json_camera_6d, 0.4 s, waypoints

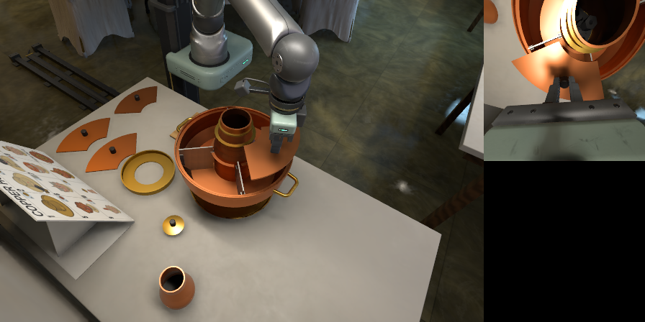R 78 -39 655, -5 60 80, 10 -79 60, 17. Base. Camera 1456, 6 -61 -79
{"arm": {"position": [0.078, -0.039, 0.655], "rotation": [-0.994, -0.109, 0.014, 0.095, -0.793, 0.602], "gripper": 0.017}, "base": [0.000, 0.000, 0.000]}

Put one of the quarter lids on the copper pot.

{"arm": {"position": [0.070, -0.008, 0.698], "rotation": [-0.994, -0.112, 0.019, 0.101, -0.790, 0.605], "gripper": 0.000}, "base": [0.000, 0.000, 0.000]}
